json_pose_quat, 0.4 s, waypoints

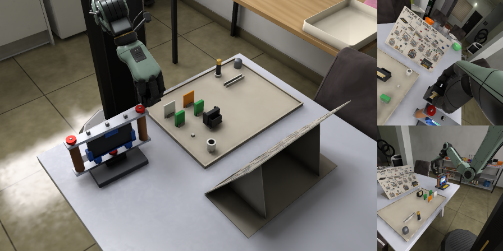R 568 185 1018, -3 0 -100, 82 57 -2, 26, tips 20 34 148, 31 79 150, 7 79 150, -13 52 68. Base. Camera 1455 265 1778, -70 3 -71, 4 100 1
{"arm": {"position": [0.568, 0.185, 1.018], "rotation": [0.013, -0.465, -0.885, 0.007], "gripper": 0.026, "thumb": [0.020, 0.034, 0.148], "index": [0.031, 0.079, 0.150], "middle": [0.007, 0.079, 0.150], "ring": [-0.013, 0.052, 0.068]}, "base": [0.000, 0.000, 0.000]}

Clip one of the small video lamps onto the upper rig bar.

{"arm": {"position": [0.592, 0.114, 1.017], "rotation": [0.015, -0.475, -0.880, 0.010], "gripper": 0.011, "thumb": [0.023, 0.065, 0.136], "index": [0.029, 0.062, 0.145], "middle": [0.007, 0.063, 0.144]}}
